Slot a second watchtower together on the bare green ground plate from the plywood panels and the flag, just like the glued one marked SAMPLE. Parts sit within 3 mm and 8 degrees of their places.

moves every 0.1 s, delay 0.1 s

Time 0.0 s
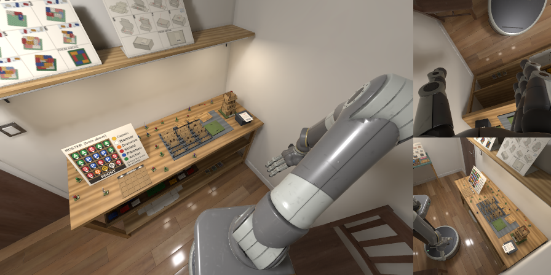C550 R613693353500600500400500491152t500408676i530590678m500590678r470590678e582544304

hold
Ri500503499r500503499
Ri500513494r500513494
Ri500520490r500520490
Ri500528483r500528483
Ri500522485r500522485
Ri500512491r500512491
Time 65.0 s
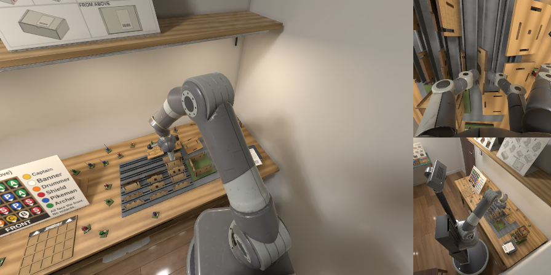C550 R446688371500600500461500592013t500481676i530622660m500517678r470623659e499551323

Rt500505500m500494499
R500500500t500505500m500494499
Rt500502500m500499500
Rt500504498i500502498m500492497r500501499
R500495500t500508496i500499501m500484493r500498502
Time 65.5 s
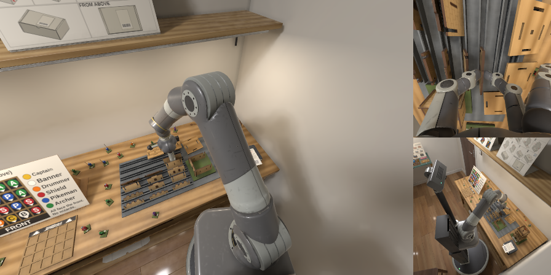C550 R446688371500600500461500592002t500486676i530621660m500511679r470622659e500550322

R500485500t500512494i500495504m500478489r500494505
R502472499500501499500i500493506m500480490r500492506
R504460499500503499500t500513494i500492506m500480490r500492506
R510456499500509500500i500493505r500494504
R520458498501516500500i500495503r500498501
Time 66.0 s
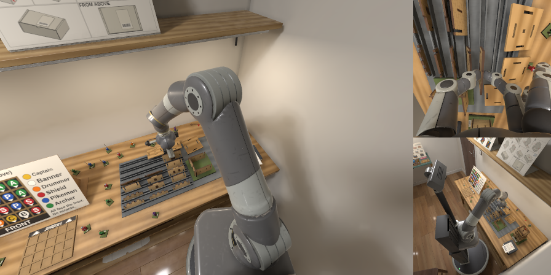C550 R447676370500600500463500593000t500487675i530614666m500509678r470611668e503545317

R527469497501522499500
R530484497501525499500
R530495498501525499500
R531498498501525499500i500505497r500504497
R531498497501526499500
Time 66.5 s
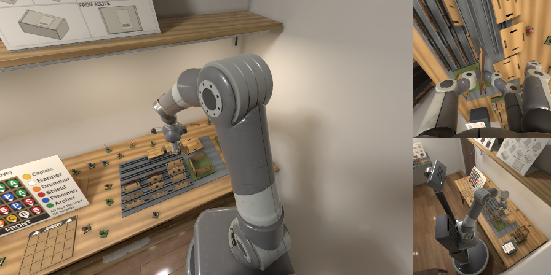C550 R461662369501600503503497600000t500487675i530603674m500509678r470604673e511535305

R531498496501526499500
R530499496501525499500
R531499497501525499500
R531498497501525499500
R531499497501525499500
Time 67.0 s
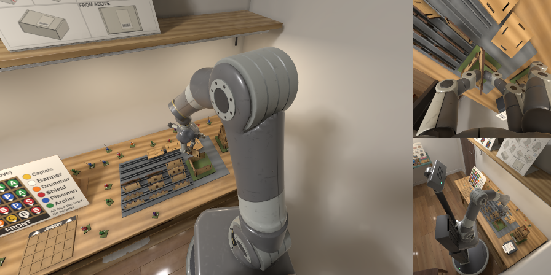C550 R479661367504600503551495586000t500487675i530608670m500509678r470602674e516531298

R530499497501525499500
R529501497501524499500
R526504497501521499500
R522508498501518499500
R515513499501513499500
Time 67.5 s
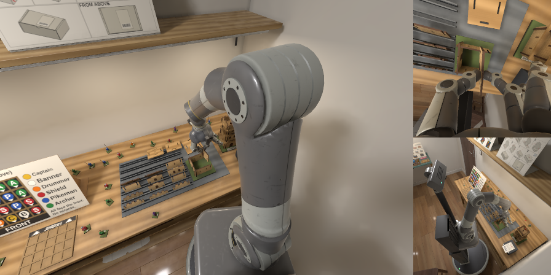C550 R495662366506600503584493553000t500487675i530608670m500509678r470602674e519528294

R507516499501506500500
R503513499500502500500
R501505500
hold
hold
